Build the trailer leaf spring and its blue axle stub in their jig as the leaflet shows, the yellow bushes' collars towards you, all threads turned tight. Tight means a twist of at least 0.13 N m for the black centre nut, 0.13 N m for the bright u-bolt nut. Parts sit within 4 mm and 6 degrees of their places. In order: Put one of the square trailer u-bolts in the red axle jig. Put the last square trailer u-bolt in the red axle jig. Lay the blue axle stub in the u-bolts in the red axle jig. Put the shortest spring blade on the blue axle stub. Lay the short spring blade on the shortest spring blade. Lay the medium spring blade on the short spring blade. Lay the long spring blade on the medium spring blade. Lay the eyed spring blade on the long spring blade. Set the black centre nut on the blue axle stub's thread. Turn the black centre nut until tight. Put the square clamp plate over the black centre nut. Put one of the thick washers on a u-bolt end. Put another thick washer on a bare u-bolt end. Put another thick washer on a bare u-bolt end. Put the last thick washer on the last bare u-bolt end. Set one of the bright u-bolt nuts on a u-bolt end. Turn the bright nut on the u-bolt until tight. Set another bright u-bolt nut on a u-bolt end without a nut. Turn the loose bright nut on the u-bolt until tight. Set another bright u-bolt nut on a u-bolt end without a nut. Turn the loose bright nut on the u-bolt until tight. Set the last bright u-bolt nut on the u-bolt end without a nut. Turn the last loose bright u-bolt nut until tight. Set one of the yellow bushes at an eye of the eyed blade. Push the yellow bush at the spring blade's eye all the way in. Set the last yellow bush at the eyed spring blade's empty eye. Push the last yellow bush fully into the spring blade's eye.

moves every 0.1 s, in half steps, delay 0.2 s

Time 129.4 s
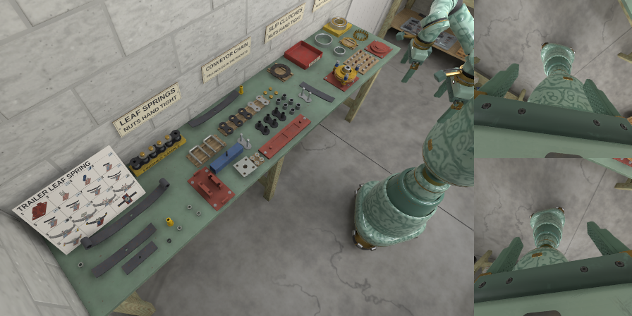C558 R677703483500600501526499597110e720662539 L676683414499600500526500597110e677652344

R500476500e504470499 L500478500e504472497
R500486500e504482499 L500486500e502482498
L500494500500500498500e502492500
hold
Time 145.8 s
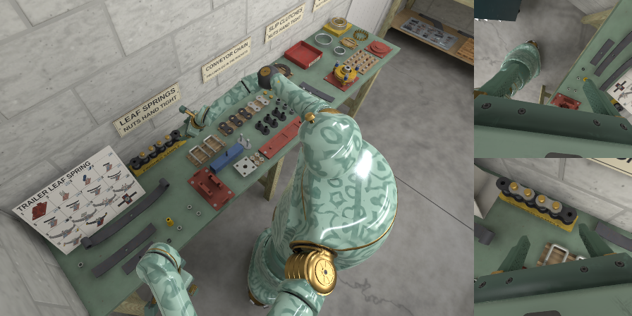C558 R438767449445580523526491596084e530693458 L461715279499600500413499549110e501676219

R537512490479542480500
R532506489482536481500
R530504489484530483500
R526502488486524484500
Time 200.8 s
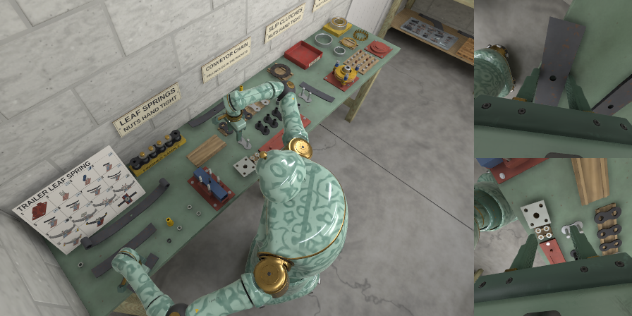C558 R498761439499600499441501581056e555730478 L403819303500600501413500548045e458754255

L500486500
L500470500
L500440500
L504418499
L502406500
L502406500
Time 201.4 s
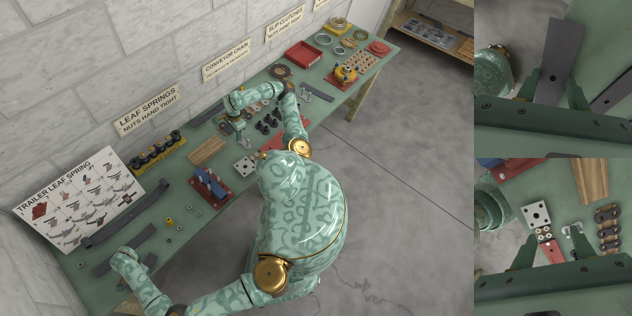C558 R498761439499600499441501581056e555730478 L403811303500600501413500548045e458748253

L500416500
L500428500
L500450500
L502466502
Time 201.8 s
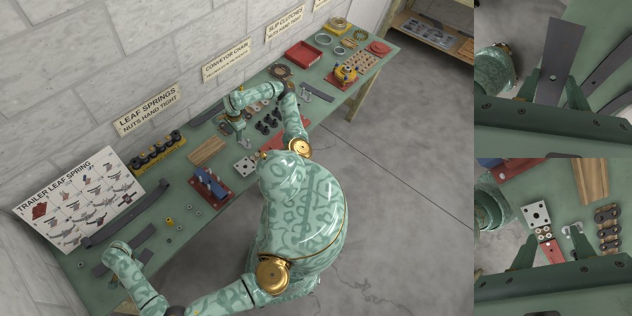C558 R498761439499600499441501581056e555730478 L403793302500600501413500549045e458739253

L502484500
hold
hold
hold
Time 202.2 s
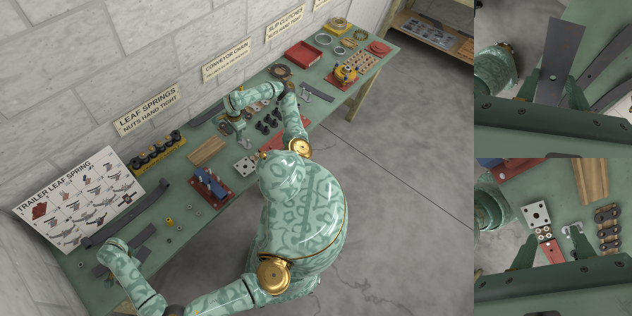C558 R498761439499600499441501581056e555730478 L403787302500600501413500549045e458737253

B500500499
B501497492
B503492480
B506486465
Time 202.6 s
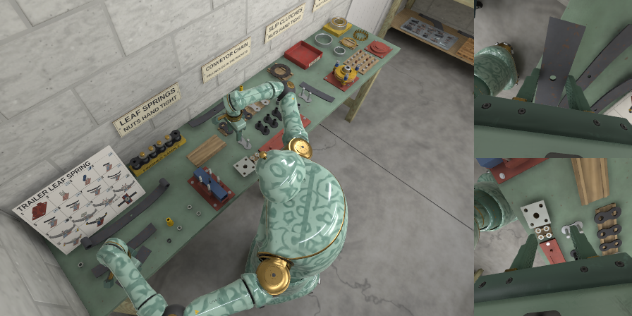C558 R499761439499600499442500581056e556730478 L403788304500600501413500549045e457737254

L501494506500500500500 B508480451
B509475439
L503496504 B509472431
B510471426
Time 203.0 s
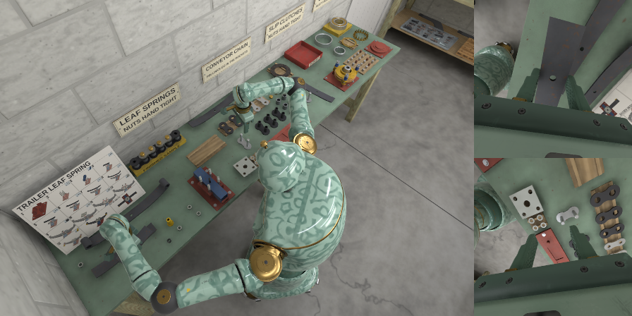C558 R512761456499600499453500588056e574730487 L399788334501600501420500560045e447737277

B510470425
L502496498 B510470426
B509472431
R504498497 B509475439
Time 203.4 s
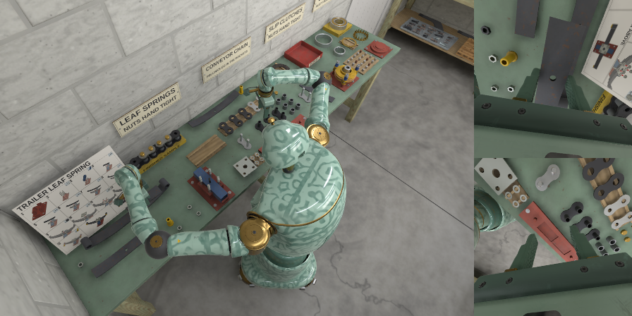C558 R539761478499600499473501596056e606730495 L403788384501600501435500576045e437737318

B507480449
B506485462
B504491477
hold
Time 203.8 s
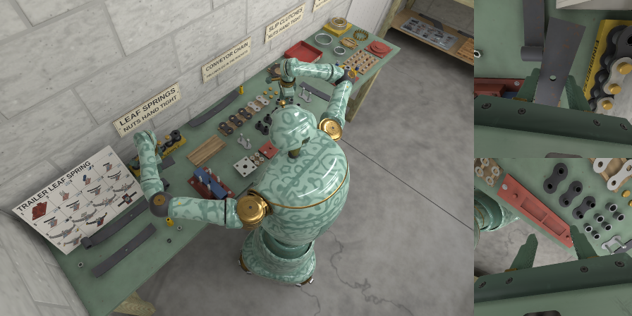C558 R561761490499600499488501599056e629730497 L412787418501600500447500585045e435737347

hold
hold
hold
hold
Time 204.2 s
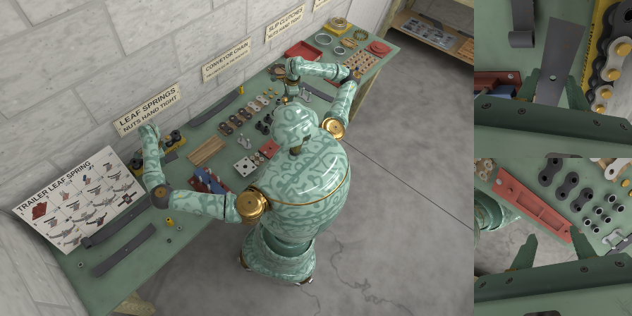C558 R563761491499600499490501599056e631730497 L412788420501600501449500586045e435737350

L511482496
L526468488500498500500
L557468480500494500500
L586480472500490500500
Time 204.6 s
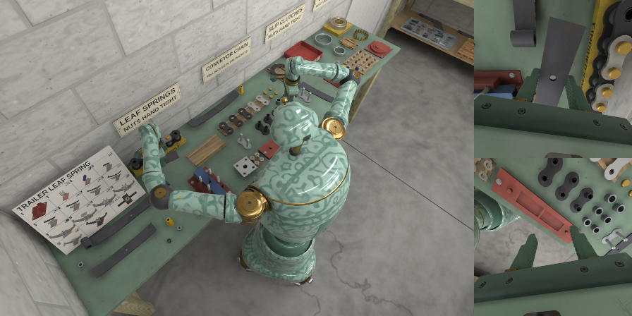C558 R563761491499600499490501599056e631730497 L415785420501600501448500586045e435736349

L603490464500488500500
L607496463500486498500
L609498463500486498500
L609498463500486498500
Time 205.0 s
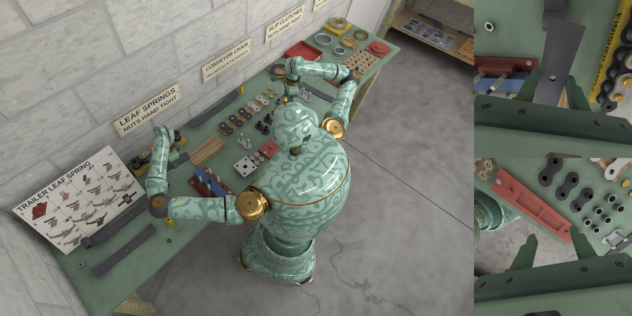C558 R563761491499600499490501599056e631730497 L434782413500600501441499581045e434736339

L607498463500488500500
L605498464498488500500
L599502467498488498500
L588510469500488498500
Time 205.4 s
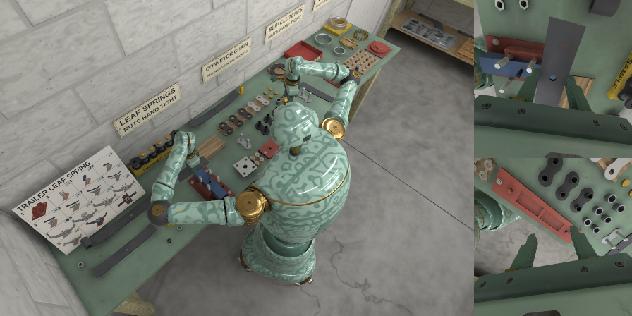C558 R563761491499600499490501599056e631730497 L456782406499600501434499575045e434738336

L563516479
L536516486
L515510495e501516506
hold
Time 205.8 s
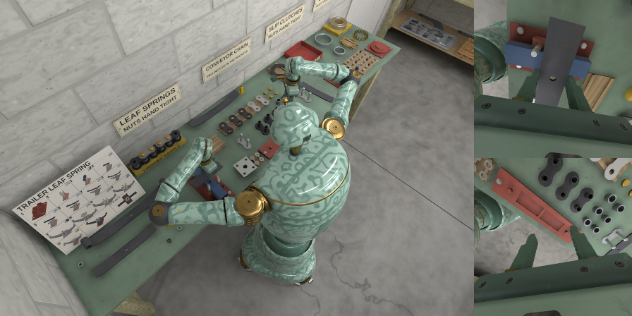C558 R563761491499600499490501599056e631730497 L469786401500600501430499571045e434741337

L502498500500498500500
hold
hold
hold
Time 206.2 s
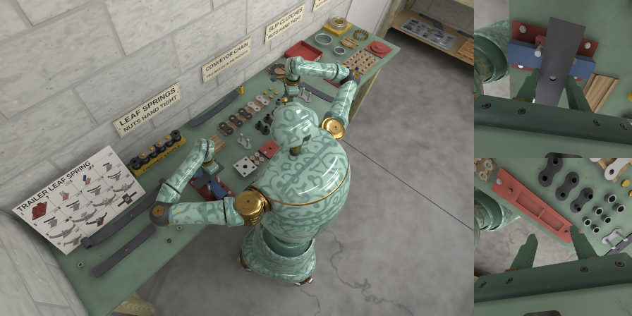C558 R563761491499600499490501599056e631730497 L470786401500600501429499571045e435743337

L502502500
L502506500
L504508497
L502508498
L502508498
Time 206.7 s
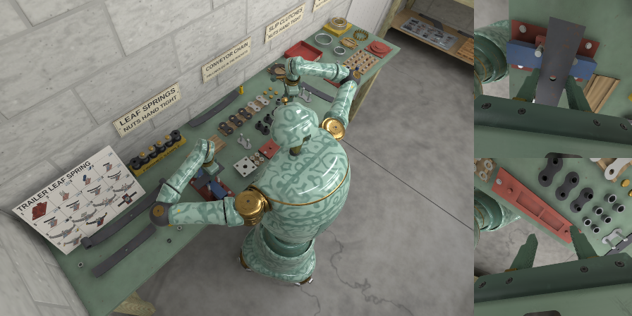C558 R563761491499600499490501599056e631730497 L470788401500600501429500571045e435744337

L502510500
L502510500
L502508498
L500508498
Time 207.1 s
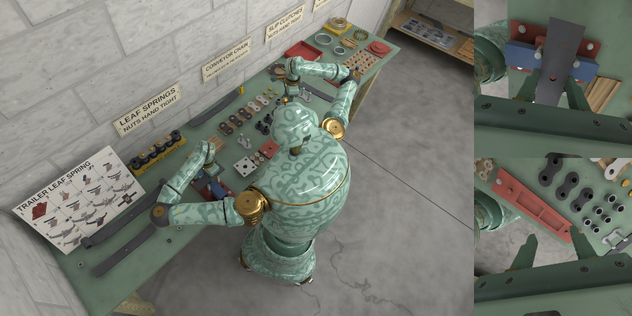C558 R563761491499600499490501599056e631730497 L470790401500600501429500571045e435745337

L500508500
L500510500
L502510500
L502508498
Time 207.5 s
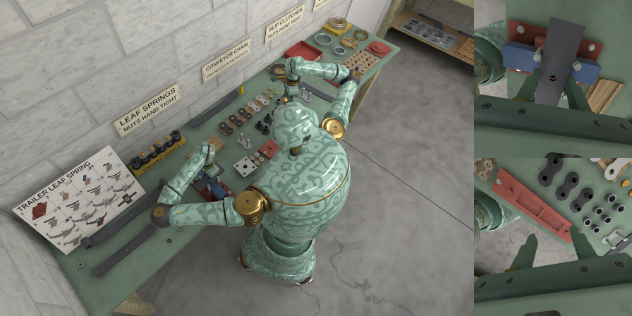C558 R563761491499600499490501599056e631730497 L470793401500600501429500571045e435746336

L502508498
L502508500
L502508500
L500508500
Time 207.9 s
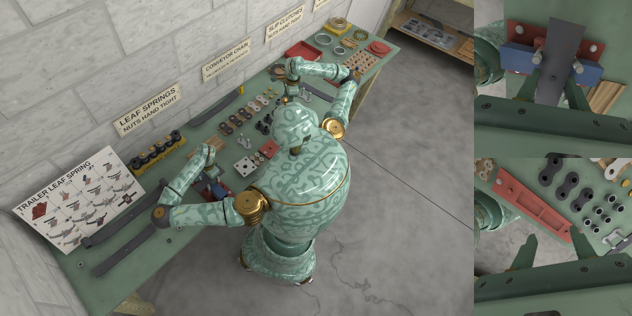C558 R563761491499600499490501599056e631730497 L470795401500600501429500571045e435748336

L500510498
L500510498
L502508500
L502508500
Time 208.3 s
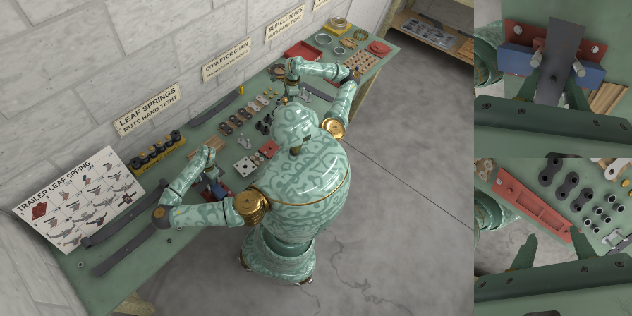C558 R563761491499600499490501599056e631730497 L470798401500600501429500571045e435749336

L502508500
L500510498
L500510500
L500508500
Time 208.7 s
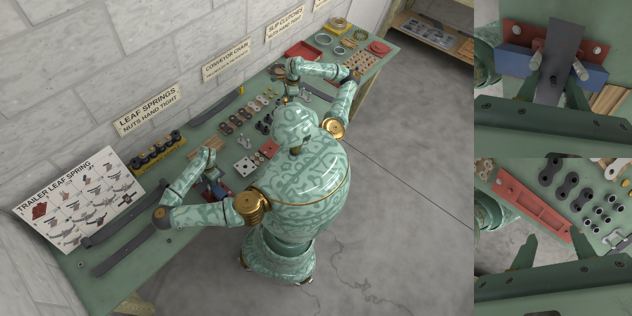C558 R563761491499600499490501599056e631730497 L470800401500600501429500571045e435750336

L502508500
L502508498
L502506498
hold
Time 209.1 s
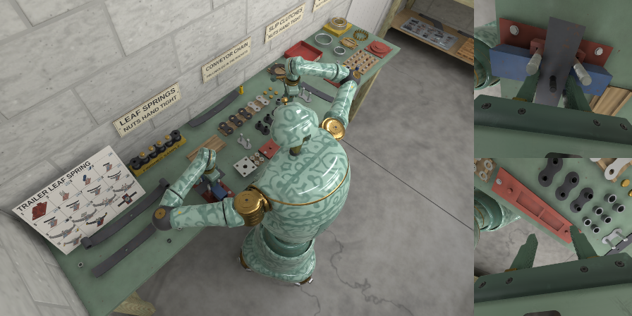C558 R563761491499600499490501599056e631730497 L470802401500600501429500571045e435751335

hold
R504506518 L500504498500498500510
R511512541500502500500 L500502498
R517522570500510500500 L500486500500500500500
R521528592500518500500 L502464500
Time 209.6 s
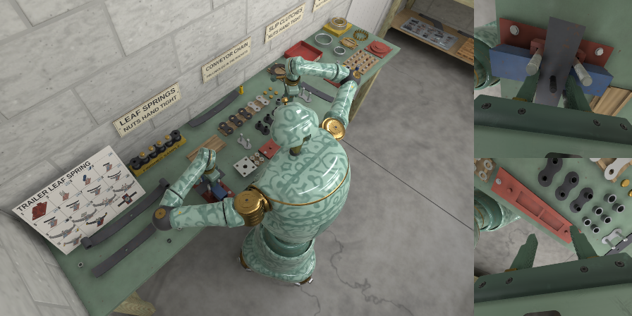C558 R563762494499600499490501599056e632731496 L470803401500600500429500570055e435751335

R524534603500522500500 L500434500
R526534605502524500500 L497412496500502500500
R528534604502524500500 L485406485500508500500
R532534604502526502500 L471412469500516500500
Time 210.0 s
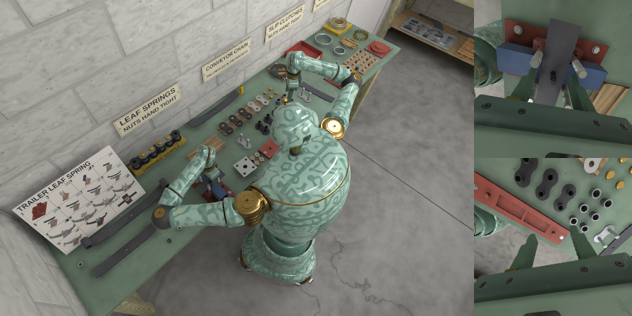C558 R567768513499600498502502600056e634735496 L470793401500600501429500571055e435745336

R541536600502526502500 L456426454500518498500
R552538593502526500500 L445438442500518498500
R565538584502526500500 L440446437500518500500
R573538575502526500497 L440448437500520500500
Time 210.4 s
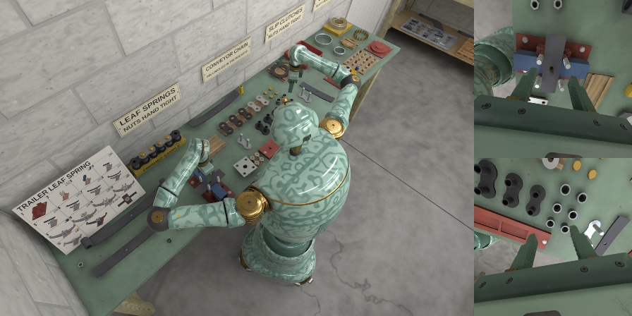C558 R574776534498600499521502598056e634737496 L463776393501600501437500578055e436736324

R583538566502526502497 L443450443498518500500
R592538556502526502497 L448456450498514500500
R598538547502526500500 L464470463498508500500
R600536540502526500497 L478482474
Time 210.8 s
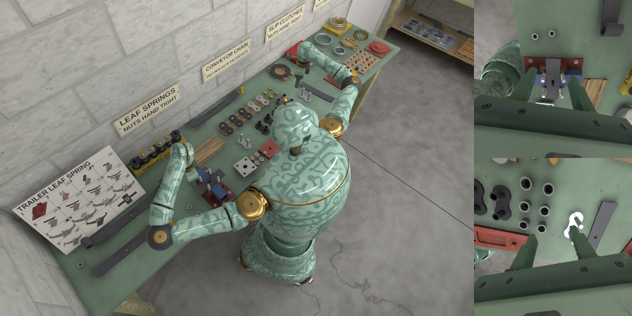C558 R590784550497600499538502592056e637739494 L450765381501600501448500585055e441732310

R600536538502524500500 L489492488
R600538538502524500500
R586546537502522500500
R569554537502520500500
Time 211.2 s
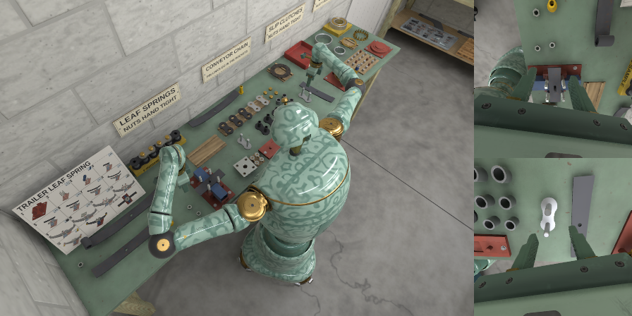C558 R610792559497600500554502584053e640740492 L446762376501600500450500587055e442731307

R543546528502514500500
R522532518
R508516509 L500498498
hold
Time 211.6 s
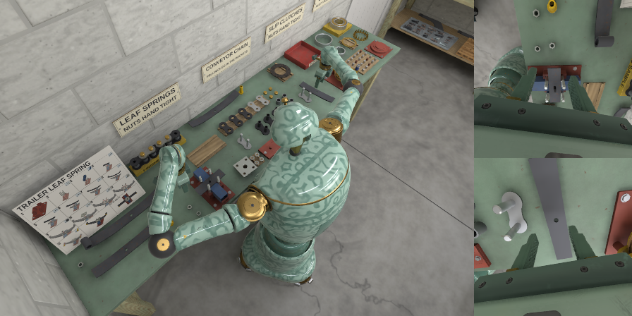C558 R623802566497600501564501577053e637743494 L446762377500600500450500587055e442731307

hold
hold
hold
hold
R498498498
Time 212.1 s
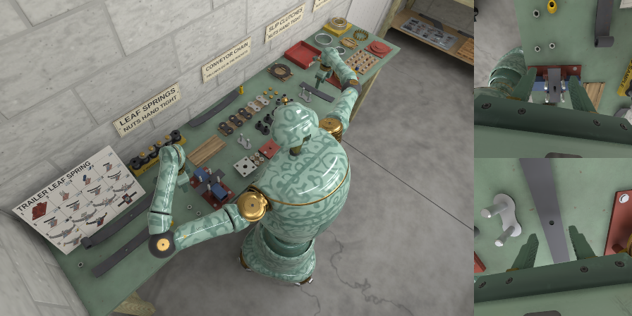C558 R623803567497600502564501577053e637743494 L446762377500600500450500587055e442731307

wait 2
R500500500
hold
R500502500
R500520498
R499540496
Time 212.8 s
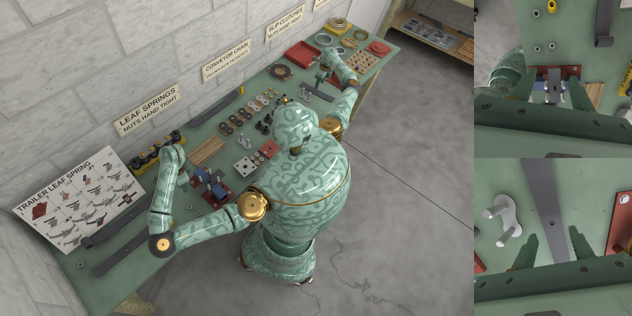C558 R623804567497600502564501577053e637743495 L446762377500600500450500587055e442731307

R500556498498498500500e487510505
R502560498
R502548500
R502532498
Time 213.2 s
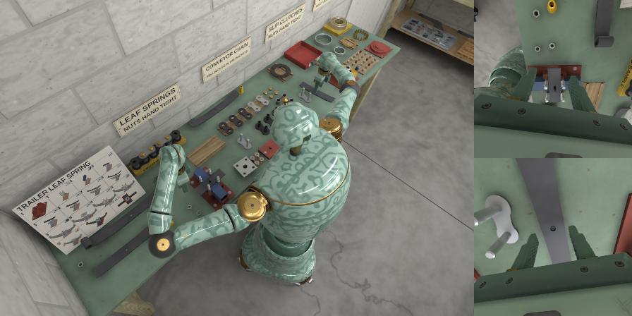C558 R623814566497600501564501577053e634746496 L446762377500600500450500587055e443731307

R500514500
hold
hold
R500498498500500500460
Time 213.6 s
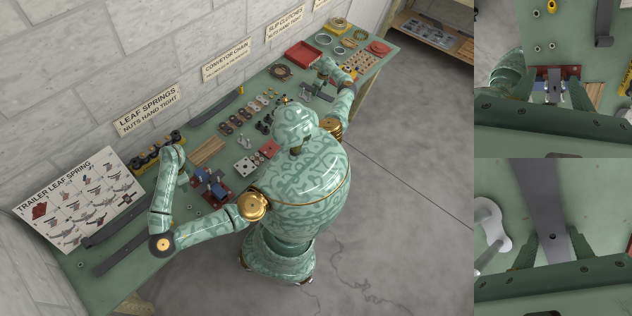C558 R623818566497600501564501577053e633747496 L446762376500600500450500587055e442731307

R500498498500500500460
R502498500500500500460
R502498500500500500490
R502498500500502500490
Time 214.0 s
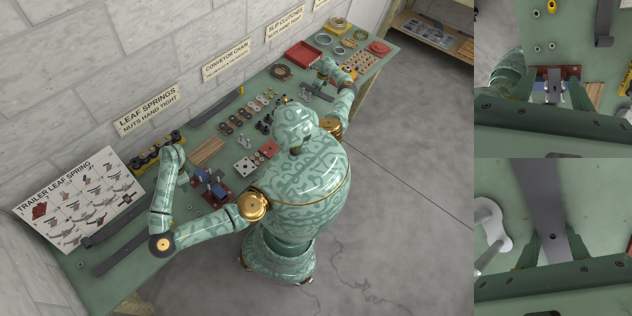C558 R623818566497600501564501577045e633747496 L446762377500600500450500587055e442731307

R500498500500502500490
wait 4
R500486498
R500470498
R502440500
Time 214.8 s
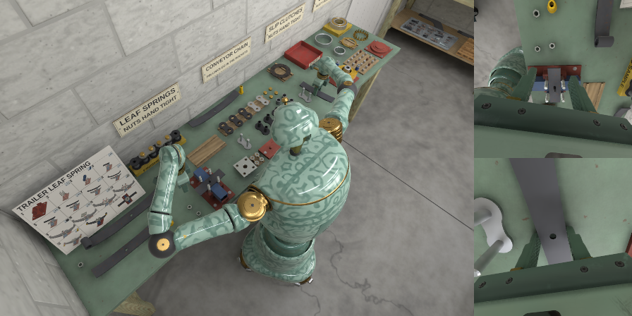C558 R623818566497600501564501577045e634747496 L446762377500600500450500587055e442731307

R500416500
R500404498
R500406498
R500414500
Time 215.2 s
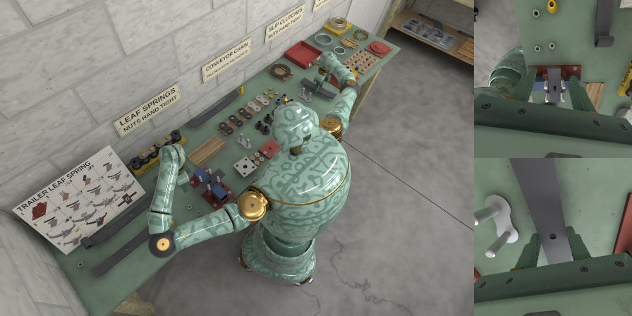C558 R623806566497600501564501577045e637743494 L446762377500600500450500587055e442731307

R500428500
R500448498
R500466498
R500482498
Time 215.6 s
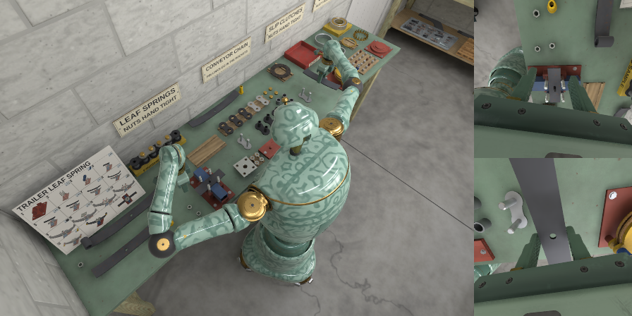C558 R623790566497600501564501577045e637739494 L446762377500600500450500587055e442731307

hold
hold
hold
B502503505
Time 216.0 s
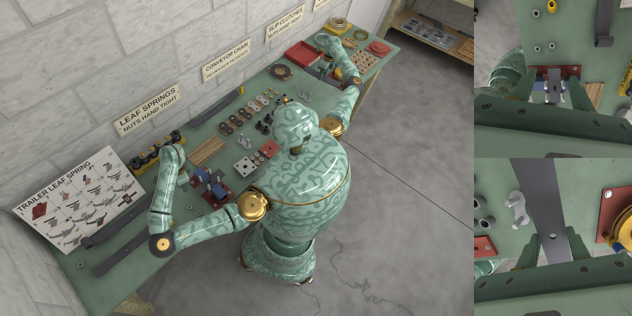C558 R623787566497600500564502577045e637739494 L446762377500600500450500587055e442731307

B506511518
B511522536
B516532552
R493492495502498498500 B519538561
B519539562
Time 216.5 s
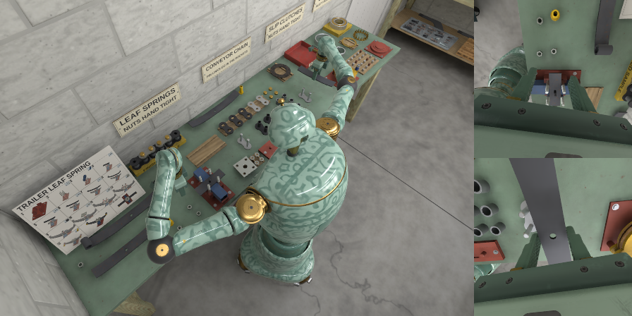C558 R603788567496600500559502581045e617739497 L440761366500600500444500583055e440731293

B517534555
R504494499 B513526541
B507514523
hold
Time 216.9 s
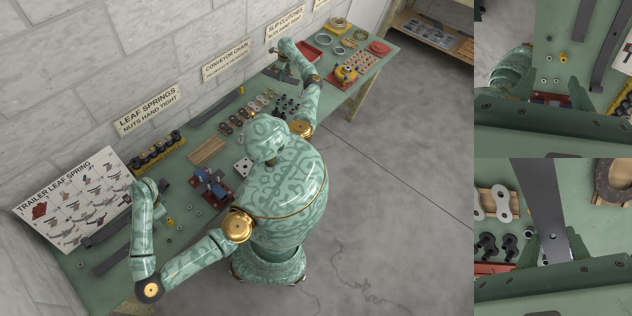C558 R552787563498600500543501590045e581739497 L425762337501600500431500572055e439731267

hold
hold
hold
hold
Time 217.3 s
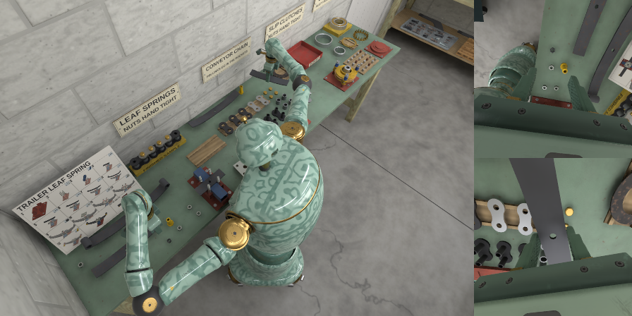C558 R546787562497600500541501591045e578739497 L425761334500600500429500571055e439731265

hold
hold
hold
hold
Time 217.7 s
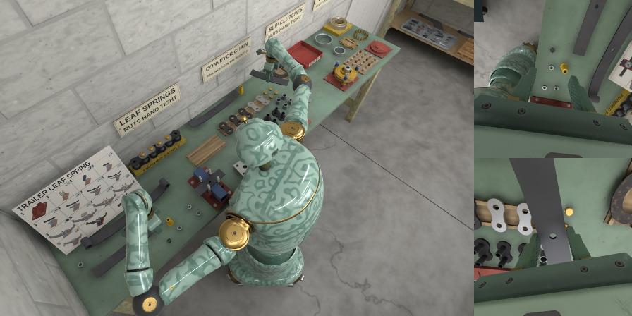C558 R546787562497600500541501591045e578739497 L424762333500600500429500571055e439731265

R496480489
R488466474500498500500
R474468444500490500500
R459480415500482500500
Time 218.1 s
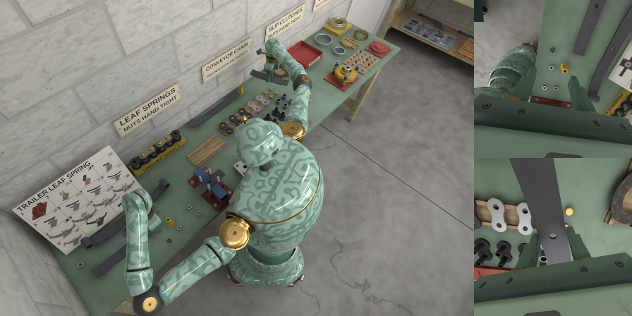C558 R545785561497600500541501591045e580738496 L424762333500600500429500571055e439731265

R452490398500478500500
R451494396498476500500
R449498396498476500500
R449498396498478500500
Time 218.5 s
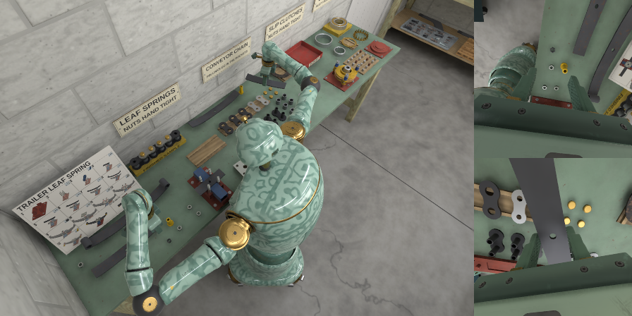C558 R537782543498600501530500595045e590738492 L424762333500600500429500571055e439731265

R449498394498478500500
R451496394498478500500
R449496396498476500500
R449496396498476500500
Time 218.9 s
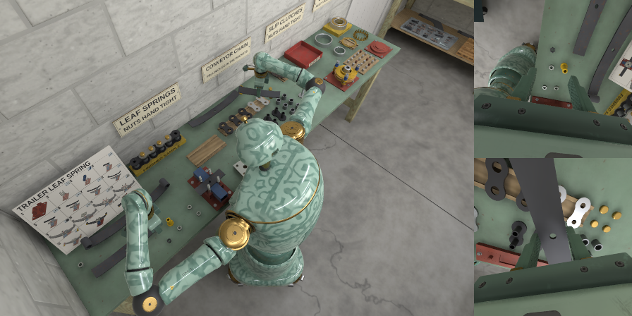C558 R527782522498600500514500599045e593737491 L424762333500600500429500571055e439731265

R449498396498478500500
R449496396498478500500
R449496394498478500500
R449496394500476500500e445502522
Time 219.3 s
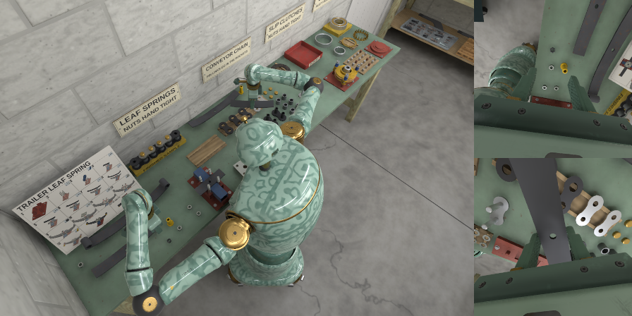C558 R517782501498600499498501600045e588738493 L424762333500600500429500571055e439731265

R449498396500476500500e435498522
R449496396498478500500
R449496394498478500500
R451496394500478500500
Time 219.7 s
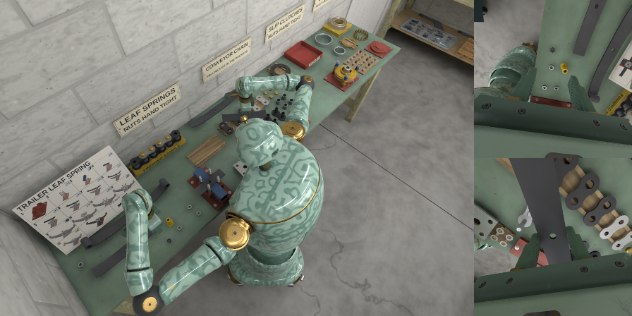C558 R507782479499600499482500598045e574738498 L424762333500600500429500571055e439731265

R451496396500476500500
R449498396498476500500
R449498394498478500500
R449496394498478500500
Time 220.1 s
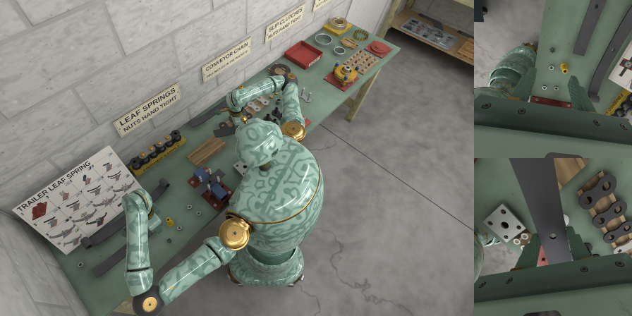C558 R497782458500600499467500594045e552738499 L424762333500600500429500571055e439731265

R449496396498478502500
R451496396498478502500
R451496396500476500500e381500448
R449496394500476500500
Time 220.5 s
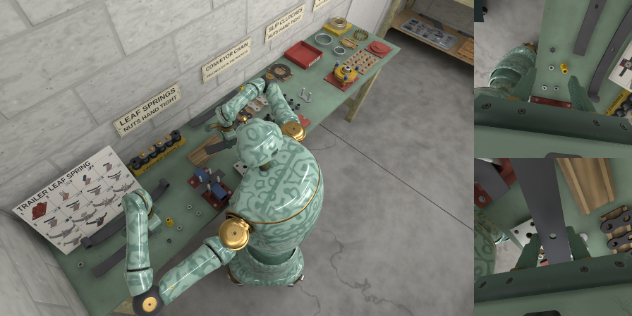C558 R487783437500600499453501588045e527736493 L424762333500600500429500571055e439731265

R449498394498478500500
R451498396498478502500
R455502403498478502500
R459506415500480500500e432516431
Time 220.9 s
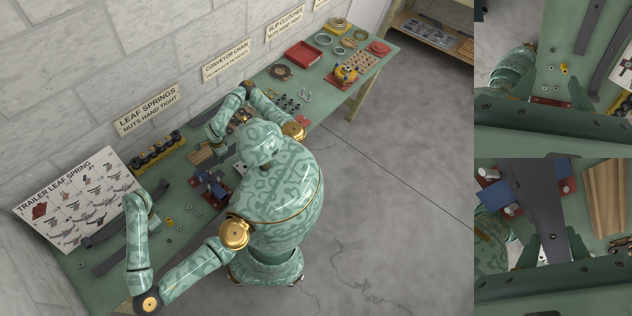C558 R477783415501600499439501579045e505735478 L424762333500600500429500571055e439731265

R471512439500488500500e452524445
R484516463e475520470
R495510485498498502500e492510489
R499502496e500504500
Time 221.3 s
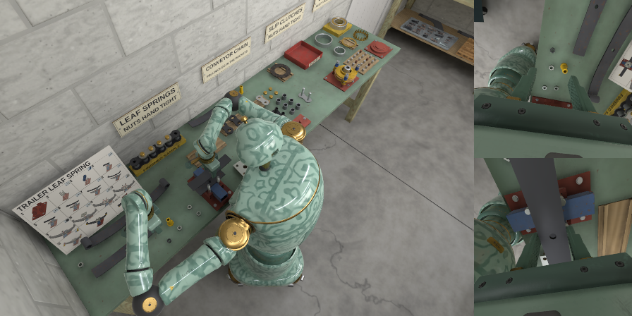C558 R469785400501600500430501572045e494739467 L424762333500600500429500571055e439731265

hold
hold
hold
R500500500
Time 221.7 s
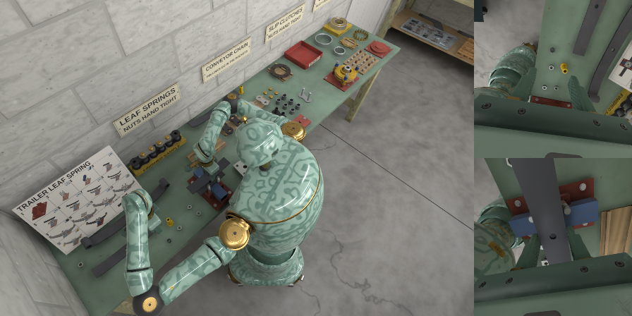C558 R469786399500600499430501571045e494740467 L424762333500600500429500571055e439731265

R500504500
R502506498
R502508498
R502508500
